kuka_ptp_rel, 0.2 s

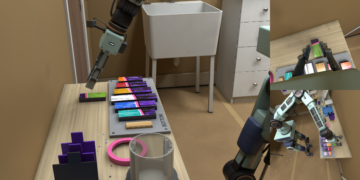R joints -15 65 -54 102 -75 -46 -90, 617 -219 74, 48 -5 -87, -11 -99 0, 43. Torso joints 430. Base. Camera 631 745 457, -15 -90 -41, -98 18 -4

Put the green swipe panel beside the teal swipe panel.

PTP_REL {A1 0.43, A2 0.68, A3 0.49, A4 -0.42, A5 0.56, A6 -0.06, A7 -0.75}
GRIP(54.2)
